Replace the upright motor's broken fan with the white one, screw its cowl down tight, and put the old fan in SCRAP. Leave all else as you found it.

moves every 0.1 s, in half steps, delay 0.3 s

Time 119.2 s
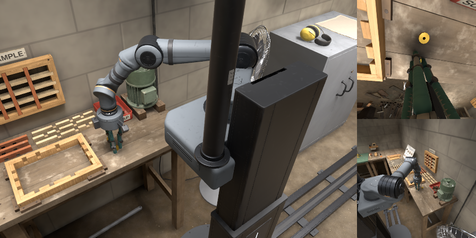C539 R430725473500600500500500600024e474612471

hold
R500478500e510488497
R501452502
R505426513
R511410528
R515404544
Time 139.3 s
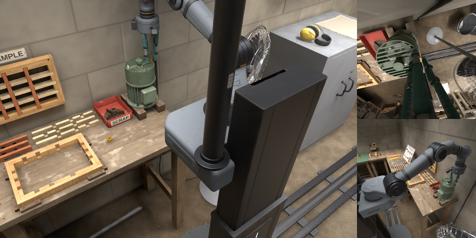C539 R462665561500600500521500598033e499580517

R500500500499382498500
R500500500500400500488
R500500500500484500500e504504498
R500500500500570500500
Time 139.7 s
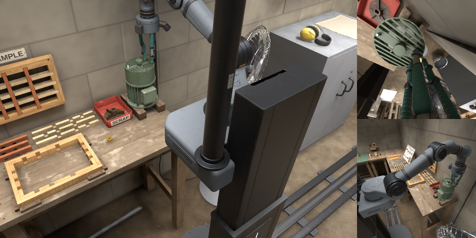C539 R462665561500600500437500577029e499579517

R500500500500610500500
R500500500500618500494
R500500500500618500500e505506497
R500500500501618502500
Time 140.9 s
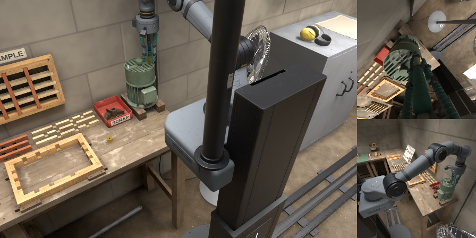C539 R462665562500600500593500538024e499581517

R500500500501618502500
R500500500501618502500e506512499
R500500500501618502500
R500500500501616502500
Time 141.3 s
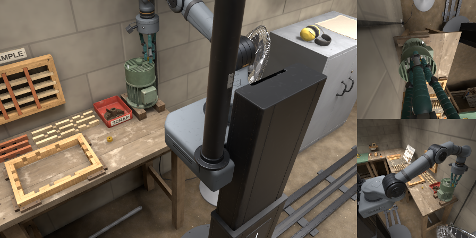C539 R462665561500600500587500451024e500582517

R500500500501616502500
R500500500501618502500
R500500500501618502500e503514501
R500500500499618503509
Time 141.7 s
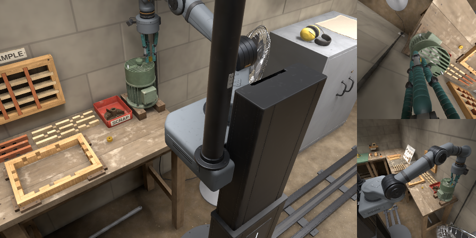C539 R462665561500600500516500401024e500585517

R500500500499618503500
R500500500500610500500
R500500500500568500500
R500500500500524500500
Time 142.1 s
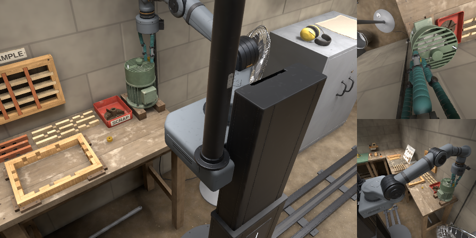C539 R462665561500600500433500426024e501587518

hold
hold
hold
hold
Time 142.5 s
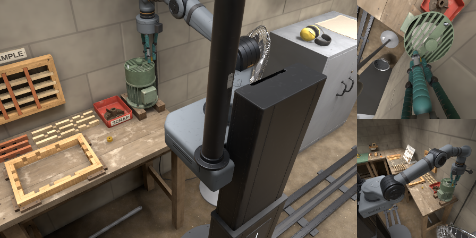C539 R462665561500600500408500460025e501588518

R500500500500450500510
R500500500500402500508e502496499
R500500500499386498500
R500500500499384498500
R498500501500384500500
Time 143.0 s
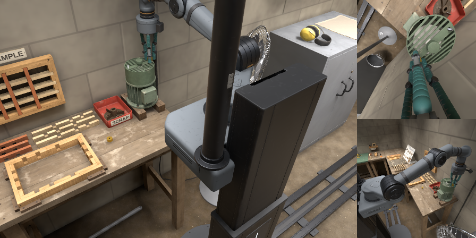C539 R462665561500600500429500430032e501587518

R500500500500384500500
R502500499500384500500
R500500500502384499500e499496498
R498500501502384499500
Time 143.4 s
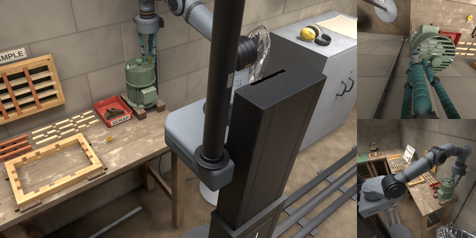C539 R462665561500600500509500400033e500584518

R500500500500384500500
R500500500499384498500
R500500500499384498500
R500500500500384500500e499498503
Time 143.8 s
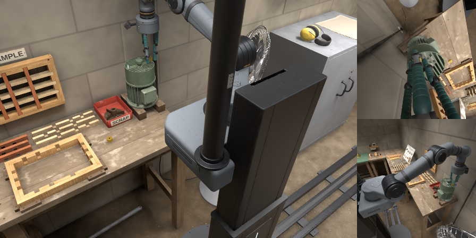C539 R462665562500600500583500444033e500583517

R500500500500384500500
R502498499500384500500
R500498500499384498500
R500500500501386497500
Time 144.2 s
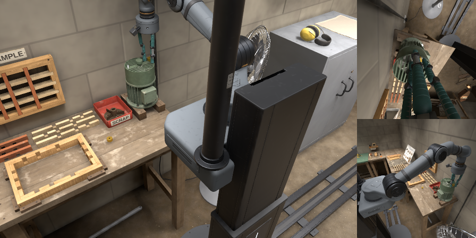C539 R462665562500600500596500529033e500581517

R499502498499386498500e501502497
R500500500500384500500
R501500502500382500496
R500500500499382498500
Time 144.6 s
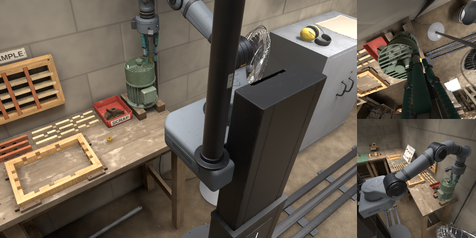C539 R462665561500600500539500592033e499580517

R500500500499400498485
R500500500500482500500
R500500500500570500500e504506498
R500500500500610500500
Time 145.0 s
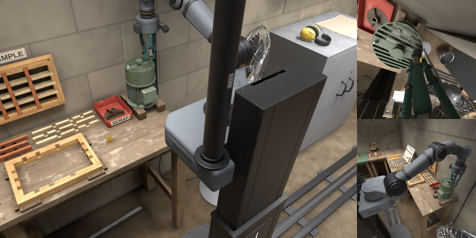C539 R462665562500600500457500590026e499579517

R500500500500616500492
R500500500501614502500
R500500500501616502500e504506500
R500500500501616502500
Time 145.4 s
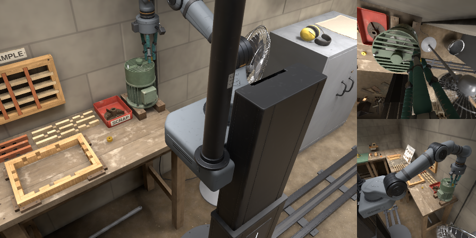C539 R462665562500600500523500597024e499580517

R500500500501616502500
R500500500501616502500
R500500500501614502500e504508500
R500500500501614502500
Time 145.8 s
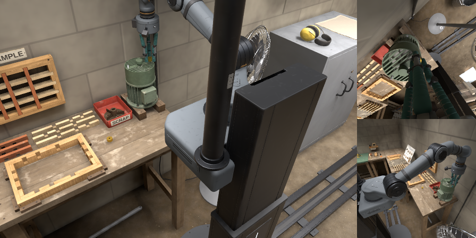C539 R462665562500600500590500544024e499581517

R500500500501616502500
R500500500501616502500
R500500500501614502500e506510499
R500500500501614502500
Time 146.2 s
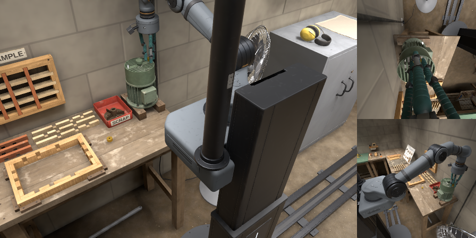C539 R462665562500600500591500459024e500582517

R500500500501616502500
R500500500501616502500
R500500500501616502500e506512499
R500500500501614502500
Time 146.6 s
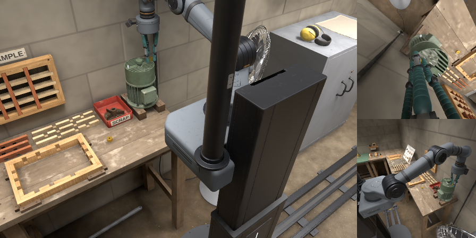C539 R462665561500600500527500404024e500584517

R500500500501606502500
R500500500500570500500
R500500500500528500500
hold
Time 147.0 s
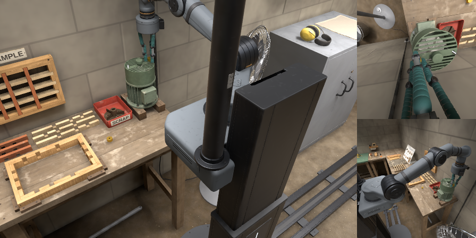C539 R462665561500600500447500415024e501586517

hold
R500500500500504500515
hold
hold
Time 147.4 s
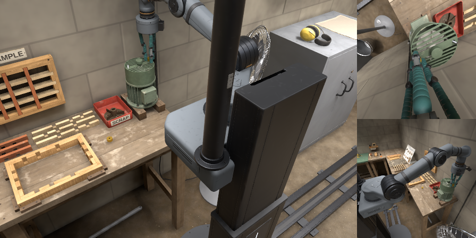C539 R462665561500600500438500422024e501586517

hold
R500496500
R500476500
R499454498500498500500
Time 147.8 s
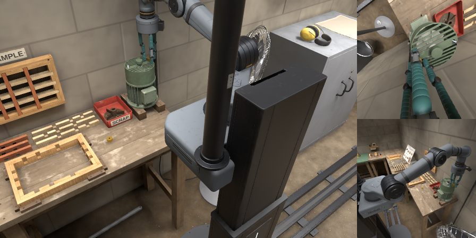C539 R462665561500600500437500423039e501586518

R491444484500494500500
R481448465500486500500
R464468438500468500500e491474462
R452490415500448500500e484482454
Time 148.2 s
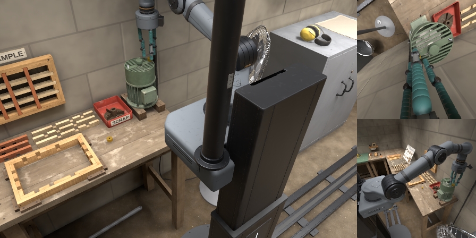C539 R462657560500600500438500421039e501581516

R446510404499428498500e480490450
R447520406499412498503
R450532411499404498500
R452536415500402500500
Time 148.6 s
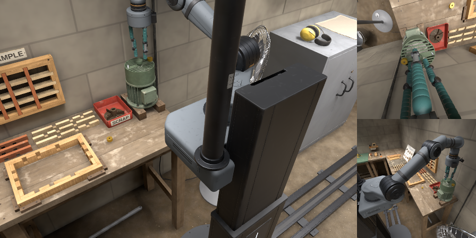C539 R452654543500600500472500404039e498577506

R452540417498402501500
R453544418498402501500
R454552420500402500500
R456556424500402500500
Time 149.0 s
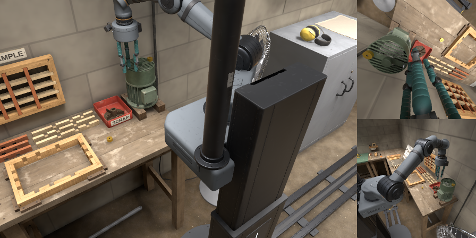C539 R440663522500600500553500415042e492576496

R458560427500402500500e462532468
R459566429500402500500e464538467
R464572433500402500500
R466580437498406501500
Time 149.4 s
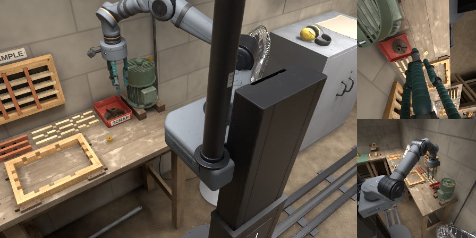C539 R432674507500600501594500466042e484581488

R467592443498420501500
R472598452500438500500
R481600465500460500500
R488598477499480503500
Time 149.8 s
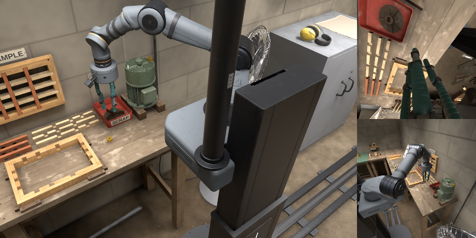C539 R424692493500600500594500534042e475591482

R493578492499494503500
R498548501
R501522502e504522503
R500506500e507510501
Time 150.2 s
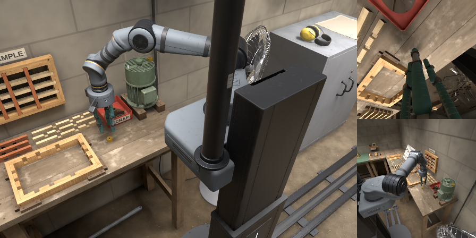C539 R421712487501600500585499553042e468604480

Re504502500
R500500500
R500506500500500500497
R498522496
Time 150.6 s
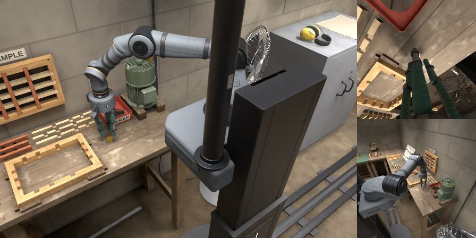C539 R421715487500600500585500552042e468607480

R499540494500500500495
R499546494
R499540498
R500522500
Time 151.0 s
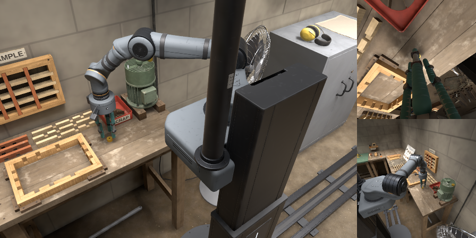C539 R421720487500600500585500552037e467611479

hold
hold
R500500500500500500482
hold
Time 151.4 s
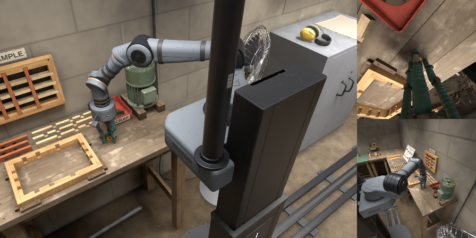C539 R421725486500600500585500552037e466615479

hold
hold
hold
hold
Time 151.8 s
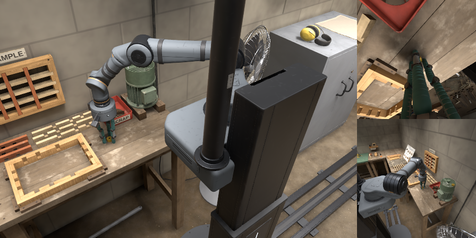C539 R421725486500600500585500552025e466615479

hold
hold
hold
hold
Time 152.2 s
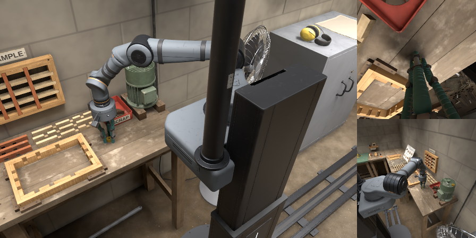C539 R421725486500600500585500552024e466615479

R500478500
R502452504
R506428515
R511412528
R514406542499496498500e528434521
R515408553499490498500e530442527
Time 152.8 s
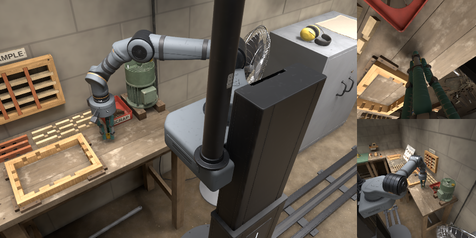C539 R421713489500600500585500552024e468607480

R518412558499466498500
R519418560501438497500
R517432552501420497500
R513444545502410499500
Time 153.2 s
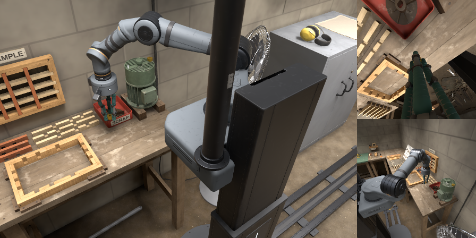C539 R424695498499600500578501563024e475593486

R512450543502408499500
R515450544501406497500
R513450545501406497500
R513452545501406497500e510480519
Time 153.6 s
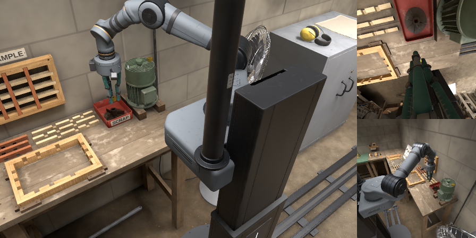C539 R428682509499600500524500597024e478583491

R515454544502406499500
R516454546500406500500
R514454547499406498500
R515456549501406497500
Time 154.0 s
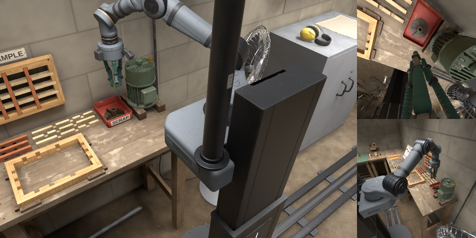C539 R431671519500600500454500589024e481577495

R514458551502406499500
R517458552502410499500
R522458561502420499500
R521464564502434499500
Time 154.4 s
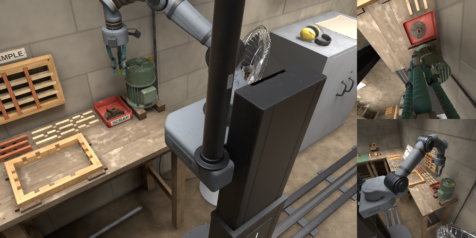C539 R434661530500600500407500537024e483573500

R514488551500458500500
R509514534500478500500
R504528516502492499500
R500528504
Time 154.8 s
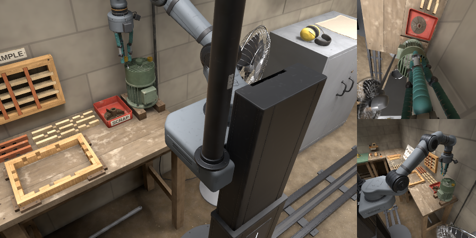C539 R438654543499600499401499489024e484573506

R500518500
hold
hold
hold
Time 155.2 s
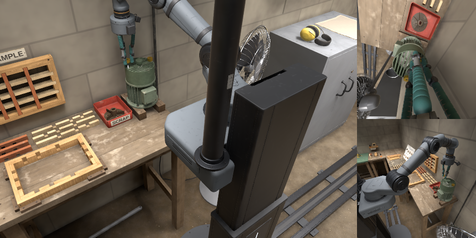C539 R439660545500600500401500486024e483576508

R499506498
R499514498
R500516500
R501516502e505516504
R500516500e502512504
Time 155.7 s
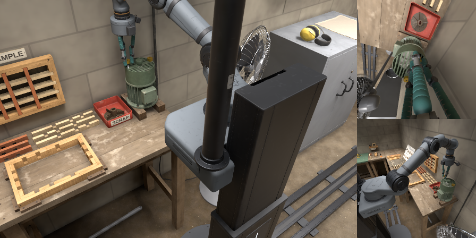C539 R439661545500600500401500486024e483576508

R500514500e499508503
R500510500
R500504500
hold
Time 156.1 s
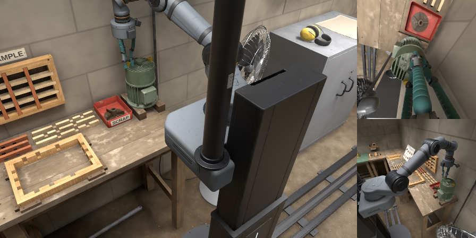C539 R439664545500600500401500486024e483579508

hold
R500504500500548500500
R500504500500598500500
R500504500498616501500
R500506500499618503500
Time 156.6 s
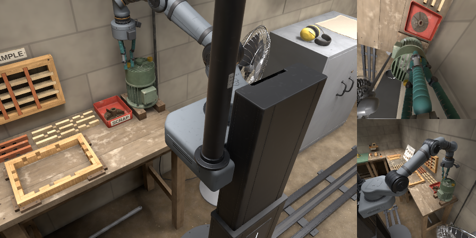C539 R439664545500600500400500491024e483579508

R500506500501620502500e504508500
R500504500498620501500
R500504500498618501500
R500504500498618501500
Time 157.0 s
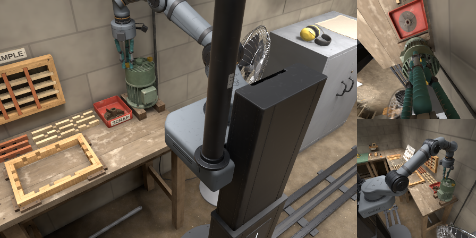C539 R439665545500600500429499570024e484579508

R500504500498618501500e504510503
R500504500501618502500
R500504500501618502500
R500504500499618503500
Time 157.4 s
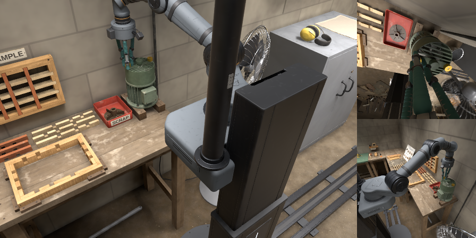C539 R439665545500600500510500600024e484580509

R500504500498618501500e504512503
R500504500498618501500
R500504500499620503500
R500504500501618502500
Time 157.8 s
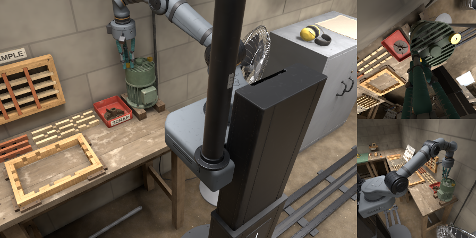C539 R439665545500600500583500555024e484582509

R500504500500618500500e501516502
R500504500498618501500
R500504500501620502500
R500504500501618502500
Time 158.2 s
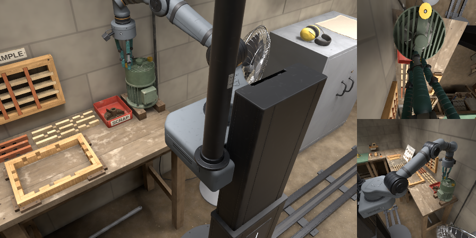C539 R439665545500600500595500470024e485584509

R500504500500618500500
R500504500498618501500
R500504500499618503500e505516502
R500504500501618502509
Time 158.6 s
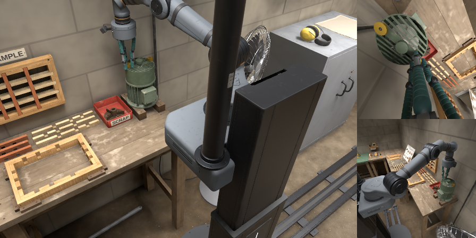C539 R439665545500600500536500407024e485585509

R500504500500618500500
R500504500498610501500
R500504500498568501500e502516504
R500504500500524500500
